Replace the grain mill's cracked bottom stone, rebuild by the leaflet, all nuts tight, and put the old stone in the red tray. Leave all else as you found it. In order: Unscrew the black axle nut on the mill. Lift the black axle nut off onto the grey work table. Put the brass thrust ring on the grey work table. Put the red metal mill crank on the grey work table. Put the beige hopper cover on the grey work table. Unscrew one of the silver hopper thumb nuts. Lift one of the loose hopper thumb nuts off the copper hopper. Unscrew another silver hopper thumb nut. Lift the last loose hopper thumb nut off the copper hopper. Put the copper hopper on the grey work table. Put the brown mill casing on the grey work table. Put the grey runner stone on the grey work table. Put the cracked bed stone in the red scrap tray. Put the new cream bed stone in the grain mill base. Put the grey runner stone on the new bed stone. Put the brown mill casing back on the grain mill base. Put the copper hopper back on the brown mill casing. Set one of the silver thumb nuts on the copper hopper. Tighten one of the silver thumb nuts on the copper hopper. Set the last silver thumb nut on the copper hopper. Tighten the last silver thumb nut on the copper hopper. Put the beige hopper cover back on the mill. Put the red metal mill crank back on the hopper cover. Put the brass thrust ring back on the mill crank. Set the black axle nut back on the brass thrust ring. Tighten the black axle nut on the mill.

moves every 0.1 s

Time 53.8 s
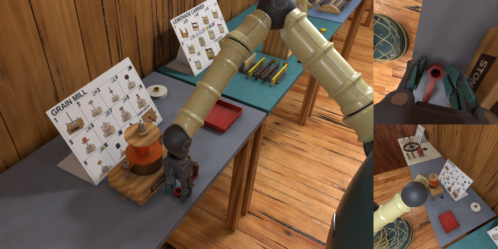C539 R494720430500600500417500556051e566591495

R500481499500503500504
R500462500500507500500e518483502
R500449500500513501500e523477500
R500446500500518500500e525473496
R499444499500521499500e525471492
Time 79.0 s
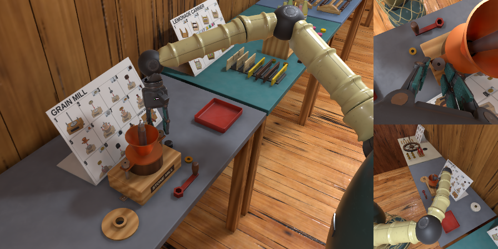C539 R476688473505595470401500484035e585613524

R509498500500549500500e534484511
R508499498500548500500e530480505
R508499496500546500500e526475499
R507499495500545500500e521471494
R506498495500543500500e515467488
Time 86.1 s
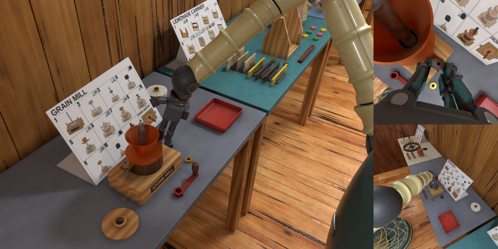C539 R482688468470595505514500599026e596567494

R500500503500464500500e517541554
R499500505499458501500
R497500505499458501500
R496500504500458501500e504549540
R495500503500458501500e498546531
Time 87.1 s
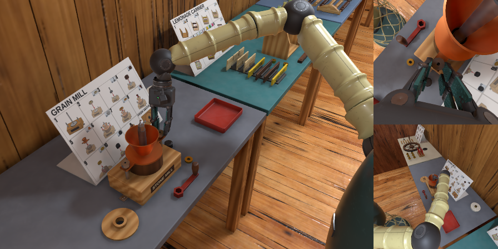C539 R477687473498595469401501511026e594609526

R491500499500452502500e469518492
R491500498500453502500e469514489
R493500497500462502500e475510490
R495500498500474502500e484506493
R497501498500487501500
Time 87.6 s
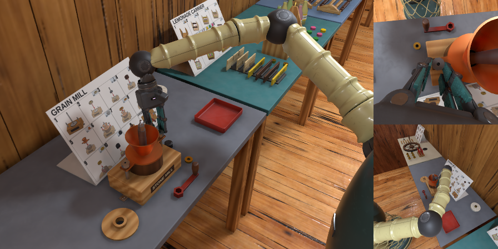C539 R474687472517595474416501446026e579616521

hold
hold
R503501501500522501514
R507501502500544501509
R509500501500551501500e537488515
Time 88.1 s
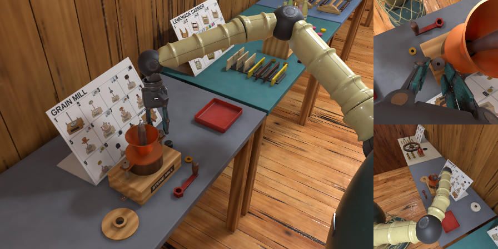C539 R476688473505595470401500484035e585613524

R509498499500549500500e535486512
R509498497500547500500e531482507
R508499497500546500500
R508499496500545500500
R507499495500543500500
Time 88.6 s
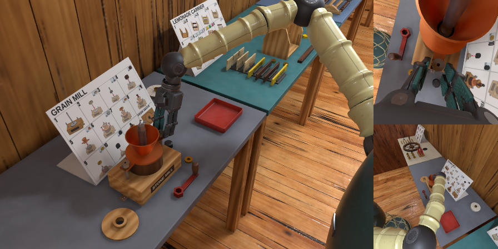C539 R480688472482595475419500559035e600602525

R505499493500542500500e510464482
R504499492500541500500e503460474
R503499492500541500500e496454464
R501498491500541500500e490451454
R501498491501539499500e485454449
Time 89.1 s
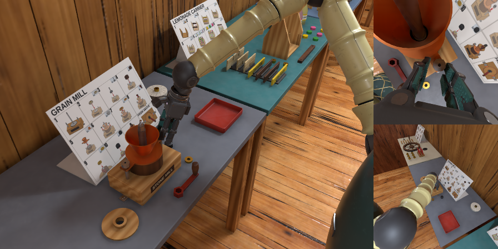C539 R482688468469595497492500600035e600579509

R501499493501532499500
R500499495500523500500
R500499497500512500500
hold
hold
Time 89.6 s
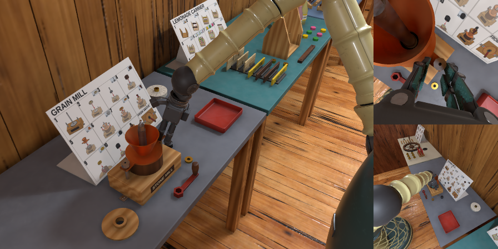C539 R482687467470595507521500598035e595567493

R500500500500499500465
hold
hold
hold
hold
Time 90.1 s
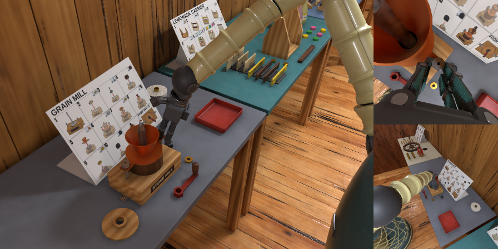C539 R482687468470595507521500598027e596567494

R499500499500487500500
R499500502500470500500
R499500504499460500500e517548559
R498500505499458500500e513554556
R496501504499458501500e508552546
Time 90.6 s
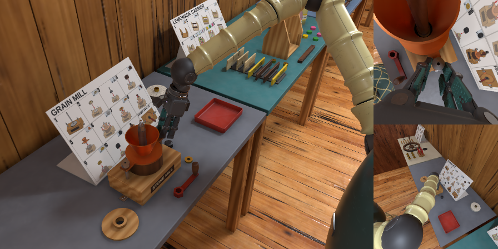C539 R482687470472595489462500593027e602584514

R495501504499458501500e502546534
R494501503500457501500e495542525
R494501503500457501500e489538518
R493501502500457501500e484532511
R492501501500456501500e478527504
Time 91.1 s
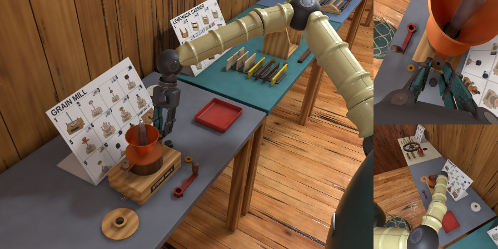C539 R479687473490595471407501537027e598606527

R492501501500454501500e474523499
R491501499500452501500e470520494
R491501498500451501500e467517490
R492501497500457501500
R494501497499468501500
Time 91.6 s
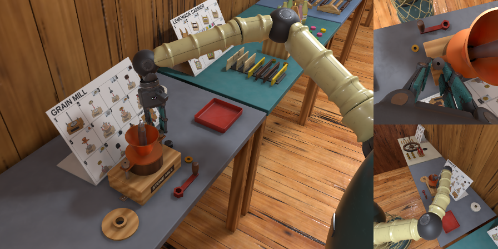C539 R474687473515595473411501455027e582615523

R496501497499481501500
hold
hold
R500501499500503501515
R504501501500522501508
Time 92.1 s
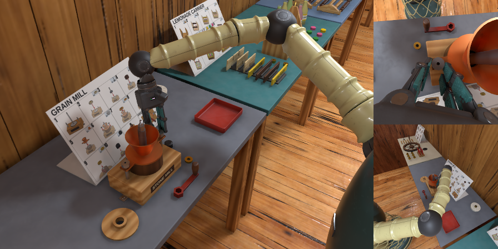C539 R474688472516595473413501450037e579616521

R507500502500542501500e531493516
R510497502500549501500e537489516
R510498500500549501500e535484511
R508499498500548500500e532480506
R508499496500546500500e526477501
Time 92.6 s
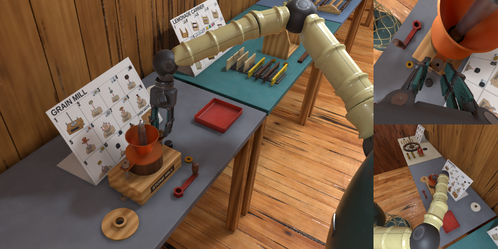C539 R478687473489595472407500537035e595608527

R508499495500545500500e521473495
R507499495500543500500
R505499494500542500500
R504498493500541500500
R503499491500541500500e496456466
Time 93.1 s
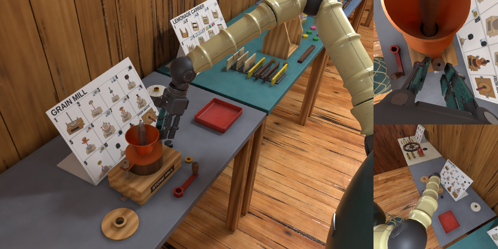C539 R482687470471595488462500593035e602589518

R501499491500541499500e490454457
R501499492500539499500e486455451
R500499493501532500500e486463454
R500499495501523500500e488474465
R500499498500512500500e493487482
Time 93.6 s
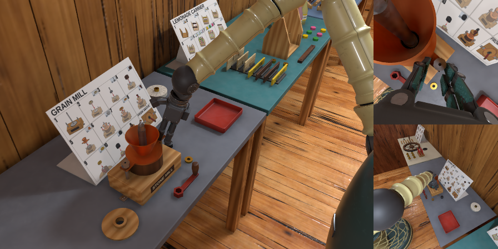C539 R482687467469595506520500598035e596569496

hold
hold
R500500499
R500500498500499499465
hold
